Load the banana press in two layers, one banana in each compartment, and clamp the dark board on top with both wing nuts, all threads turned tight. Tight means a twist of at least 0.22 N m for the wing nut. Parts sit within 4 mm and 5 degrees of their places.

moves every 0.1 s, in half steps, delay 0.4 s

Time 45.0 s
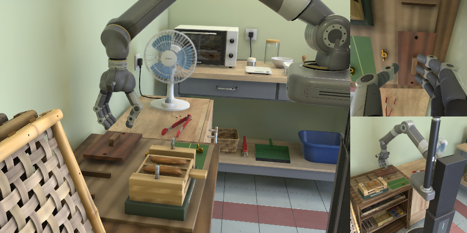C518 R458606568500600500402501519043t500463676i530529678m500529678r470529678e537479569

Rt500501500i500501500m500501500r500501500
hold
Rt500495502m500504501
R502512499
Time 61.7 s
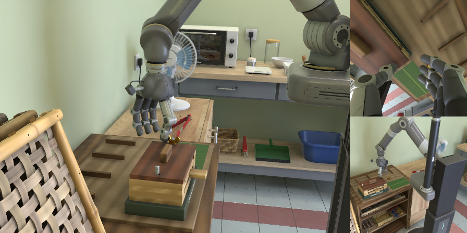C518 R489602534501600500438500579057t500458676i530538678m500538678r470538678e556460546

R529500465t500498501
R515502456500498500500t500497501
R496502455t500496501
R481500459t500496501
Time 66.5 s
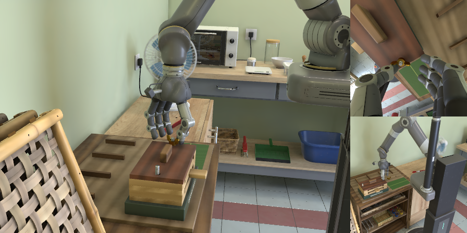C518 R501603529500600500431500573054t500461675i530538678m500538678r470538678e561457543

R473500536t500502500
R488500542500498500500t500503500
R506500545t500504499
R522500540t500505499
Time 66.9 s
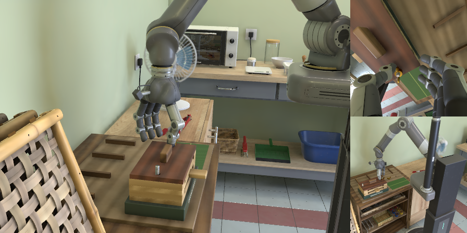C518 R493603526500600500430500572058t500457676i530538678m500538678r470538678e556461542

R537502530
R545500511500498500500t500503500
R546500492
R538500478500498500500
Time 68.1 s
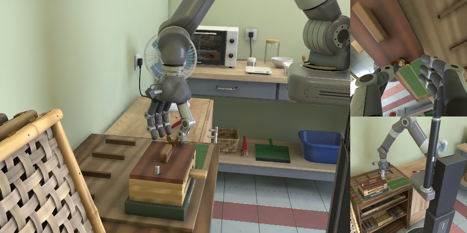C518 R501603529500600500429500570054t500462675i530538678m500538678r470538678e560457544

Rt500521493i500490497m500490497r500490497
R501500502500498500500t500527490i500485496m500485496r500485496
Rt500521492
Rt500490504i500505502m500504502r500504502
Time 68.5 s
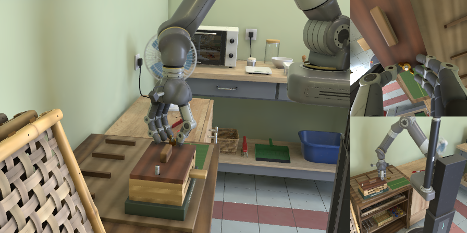C518 R501603525500600500419500558033t500471676i530527678m500527678r470527678e560457543

Rt500484506m500506503
Rt500482506i500508503m500507503r500508503
R498500501500514500500t500487504m500503502
R500500500500538500500t500498501m500500501
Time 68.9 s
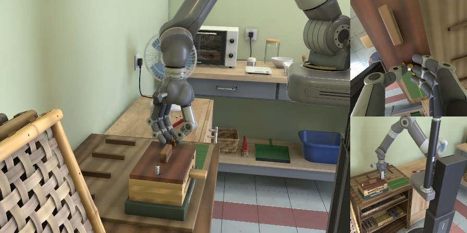C518 R503603525501600500416500555009t500487671i530516675m500519675r470516675e561457543

R502500501500554500500t500503499m500499499
R502500501500558500500m500499499
R502500501500558500500
R500498500500558500500
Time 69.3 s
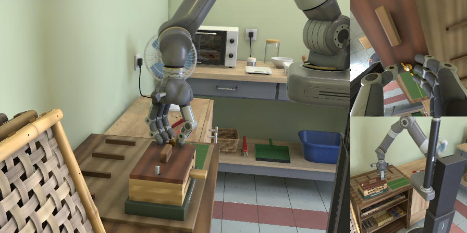C518 R502603525500600500419500558032t500471677i530524678m500525679r470523678e561457543

R500498500500558500500t500503499
R500500500500560500500
R499500502500560500500
R499498502502558501500t500503499m500499500
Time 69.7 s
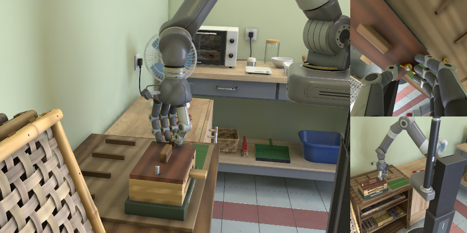C518 R502603525501600500446500584029t500472676i530524678m500524678r470524678e562457539

R499498502502558501500
R499500502499560502500t500504499
R499500502499560502500m500498500
R499498502500560500500
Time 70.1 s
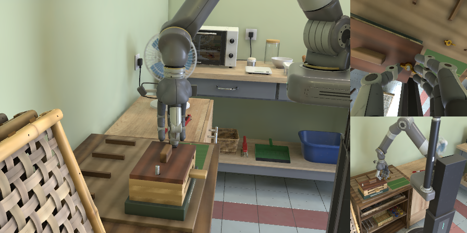C518 R502603525501600500489500599029t500472676i530524678m500525678r470524678e564457534

R499498502500560500500t500505499
R499500502500560500500
R499500502500552500500m500497499
R499500502500482500500t500506498m500496499
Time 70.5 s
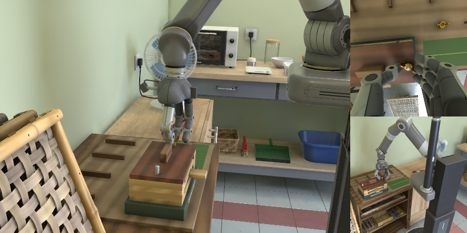C518 R502603525500600500538500593030t500472676i530524678m500525678r470524678e566458529

hold
Rm500496499
Rm500501500
hold
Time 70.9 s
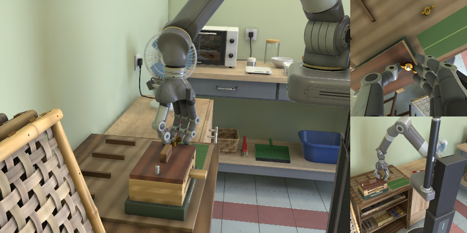C518 R502603525500600500572500570031t500472676i530524678m500526679r470524678e568460524

R501498502500496500500t500499499i500504500m500505500r500504500
R502498501500484500500t500498500m500505500
R501490502500478500500t500494500i500506500m500507500r500506500
R499474504500486500500t500484500i500513500m500513500r500513500
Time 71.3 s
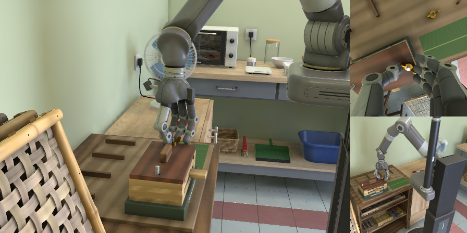C518 R502603525500600500559500580024t500475675i530524678m500523678r470524678e567459526

R494464513500492500500t500484501i500513500m500512500r500513500
R480466540500488500500m500509500
R463482570500484500500
R450506594500478500500
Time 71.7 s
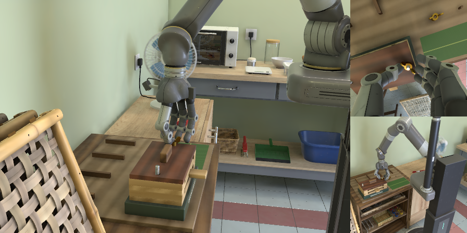C518 R502602525500600500551500586032t500473675i530528678m500528678r470528678e567458527

R447528605500474500500
R447546605500474500500
R452560594500478500500
R461576576499482502500
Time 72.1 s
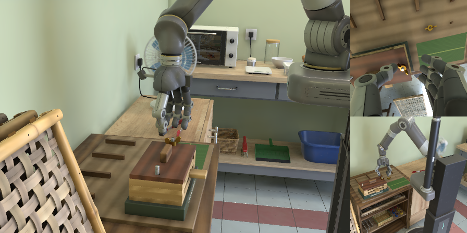C518 R498596533500600500543500590058t500459676i530540678m500540678r470540678e567456533

R472578552499486502500
R486564525
R496542507
R501520498
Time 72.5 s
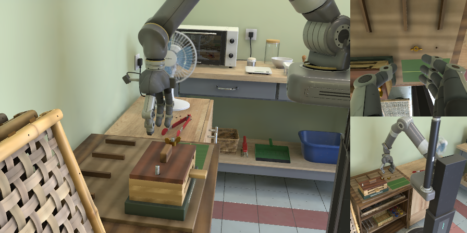C518 R488603553501600500527500596059t500458676i530541678m500540678r470540678e553464544

hold
hold
hold
R500512500
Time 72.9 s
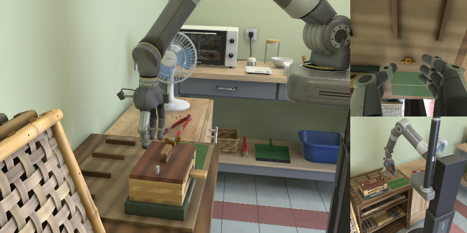C518 R483619563501600500519500598059t500458676i530541678m500540678r470540678e543473549

R500524500
R500534500
R500536500500498500500t500504500i500496500m500496500r500496500
R502530501t500510500i500489500m500489500r500489500
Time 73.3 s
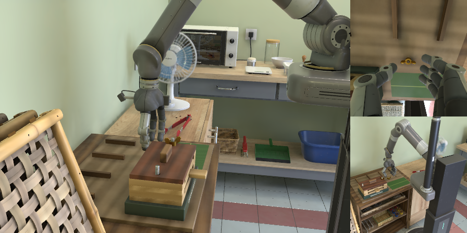C518 R483620563500600500519500598059t500458676i530541678m500540678r470540678e543473549

R500520500t500503500i500499500m500499500r500499500
R501508498t500503500i500498500m500498500r500498500
Ri500499500m500499500
Rt500505499i500496500m500496500r500496500
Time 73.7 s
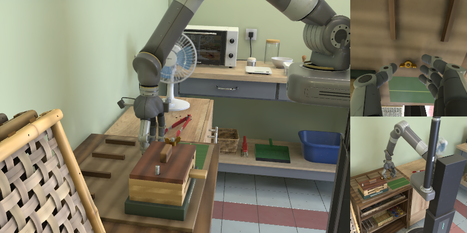C518 R483626563500600500519500598059t500458676i530541678m500540678r470540678e540478549

Rt500509498i500495499m500495499r500494499
Rt500510498i500495499m500494499r500494499
hold
Rt500509498i500496499m500492498r500497499
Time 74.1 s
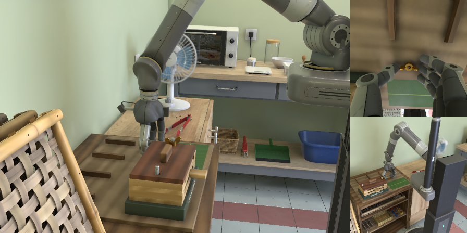C518 R483629563500600500518500598049t500463676i530535678m500535678r470535678e539479549

Ri500497500m500491498r500497500
R501498502
R501484502m500490498
R499466502
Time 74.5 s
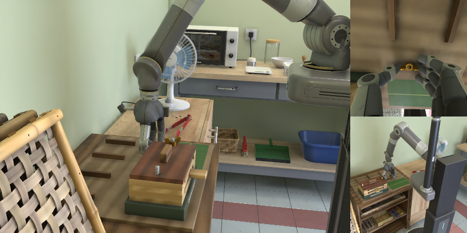C518 R483629563500600500518500598045t500467675i530530677m500535678r470530677e539479549

R501436496500494500500
R504414485500484500500
R505406462500462500500
R507412440500440500500
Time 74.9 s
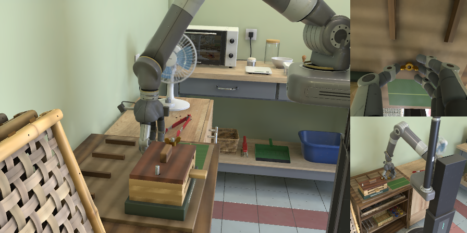C518 R483628563500600500518500598044t500467675i530527677m500535678r470527677e539478549

R509428426501424498500
R509446419501416498500
R508460415501414498500
R510468415501412498500
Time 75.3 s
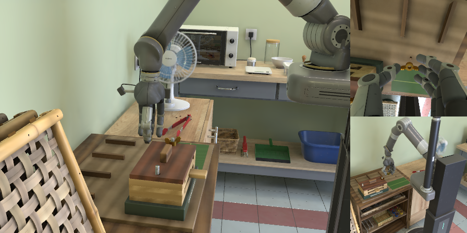C518 R483614561499600500509500600044t500468675i530527677m500535678r470527677e548467549

R510472413500412500500
R510476413498412499500
R510480415498410499500
R510484415500412500500
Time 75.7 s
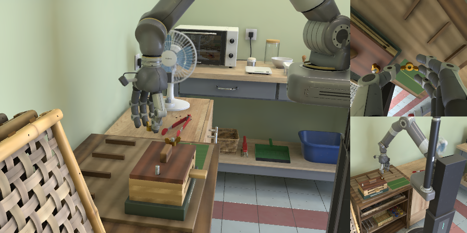C518 R485599544500600500452500588044t500468675i530527677m500535678r470527677e556460547

R510488415500412500500
R510490413501412498500
R510492413501410498500
R510494413498410499500
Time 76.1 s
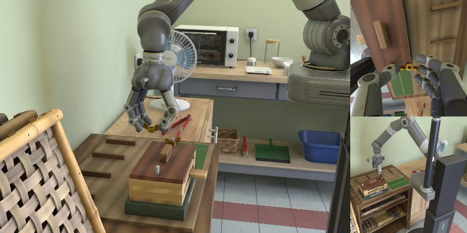C518 R487593523500600500404500529044t500468675i530527677m500535678r470527677e558458546

R510496415498412499500
R512498416500412500500
R511502418500416500500
R509506426498424499500
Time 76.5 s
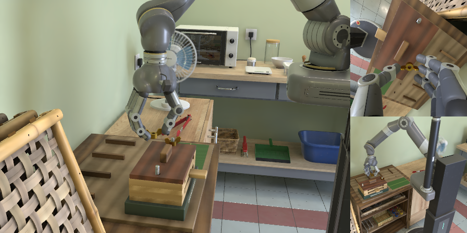C518 R490591503501600501408501462044t500468675i530527677m500535678r470527677e556460543

R505514445498442501500
R503520468499462502500
R503522484500482500500
R502518494
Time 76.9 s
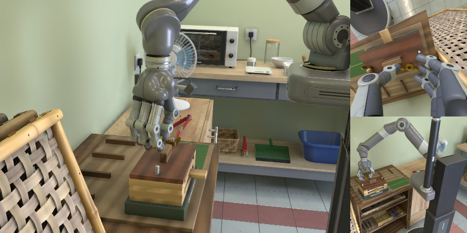C518 R492590487501600501445501417044t500468675i530527677m500535678r470527677e553465539

R502512501
hold
hold
hold
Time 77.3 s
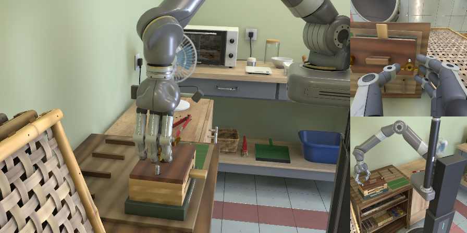C518 R493594476500600501481501402044t500468675i530527677m500535678r470527677e550470535

R499502502499500502500
R498504501498498501500
R498506501
R498508501
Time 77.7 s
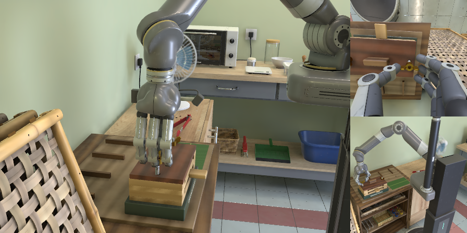C518 R493596476500600500481500402044t500468675i530527677m500535678r470527677e549471535

R500508500
R502506501
R502504501
R500504500
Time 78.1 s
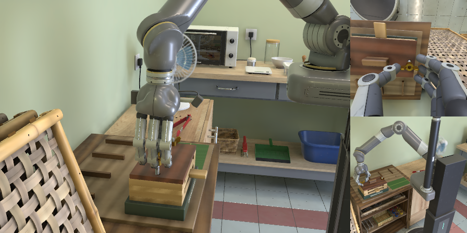C518 R493597476500600499482499402044t500468675i530527677m500535678r470527677e549471536

R500504500
hold
hold
hold
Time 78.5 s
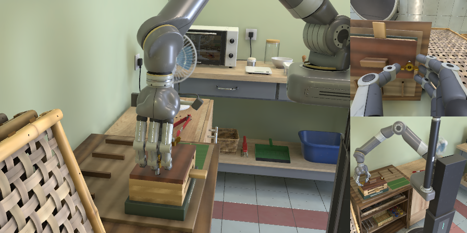C518 R493598476500600499482499402044t500468675i530527677m500535678r470527677e548472535

R500508500i500499500m500489498r500499500
R500516500t500506499m500491498
R500516500502498501500t500502500m500497500r500499500
Rt500499500i500501500m500501500r500501500
R500500500500500500500t500498500i500503500m500502500r500503500
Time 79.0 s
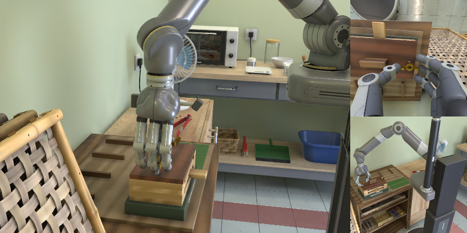C518 R493599476500600499482499402044t500468675i530527677m500535678r470527677e548472535

Rt500497500i500505500m500503500r500505500
Rt500496500i500506500m500504500r500506500
R498500499t500494500i500509501m500504500r500509501
R488500497m500501500r500508501
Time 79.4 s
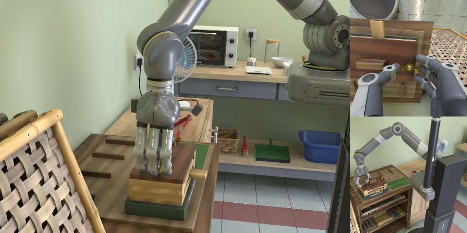C518 R493602476500600500483500401046t500467676i530526677m500535679r470526677e547474534

R476500491
R471502483i500503500
R481502478
R511500484r500501500
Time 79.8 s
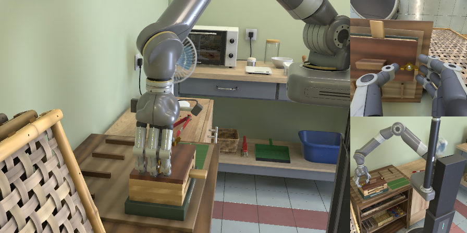C518 R492602476500600500483500402053t500463676i530533677m500539679r470533677e547474534

R537500494
R545498488499498502500
R542498477
R529500465
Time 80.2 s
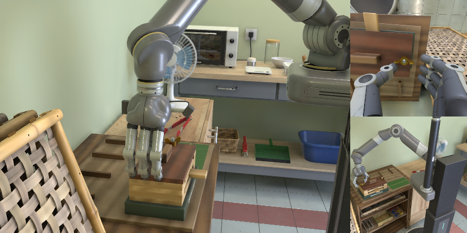C518 R487602473500600500482500402056t500460676i530538678m500539679r470538678e545478532

R513500456
R494500457500498500500
R480500463
R465500475t500502500
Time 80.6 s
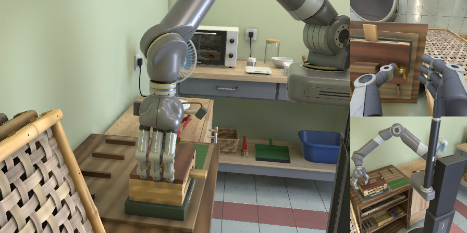C518 R496602470499600500484500401057t500459676i530539678m500539679r470538678e548475530

R458500488t500503500
R455500506498498499500
R460500522
R472502538500498500500
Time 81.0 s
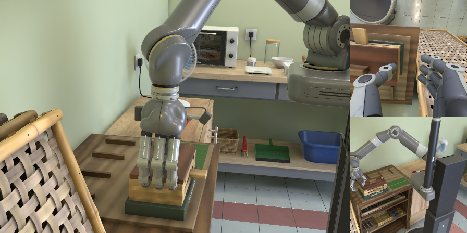C518 R495602461499600500484500401059t500458676i530539678m500539679r470538678e548479525

R487500546
R506500545
R522500540500498500500t500498500
R536500527500498500500t500497500
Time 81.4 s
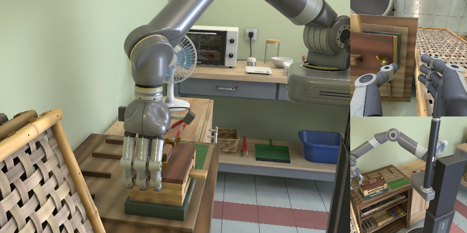C518 R487602460500600500485500401056t500460676i530539678m500539679r470538678e545484525

R544500513
R545500496500498500500t500497500
R541500481t500497500
R529500465
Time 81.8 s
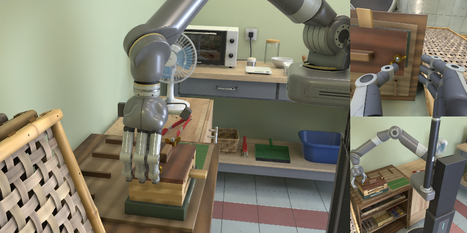C518 R487602470500600500486500401054t500462676i530539678m500539679r470538678e545480530

R515500456
R498500456t500501500
R482500461500498500500
R467500472t500503499
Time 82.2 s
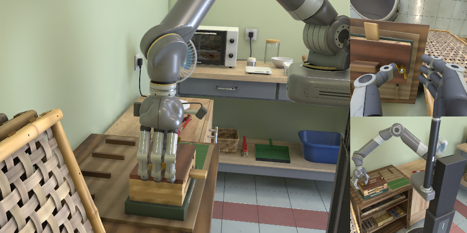C518 R496602470499600500487499401058t500458676i530539678m500539679r470538678e548475531

R456502485t500504499
R455500506t500504499
R458500521500498500500t500503500
R471500535
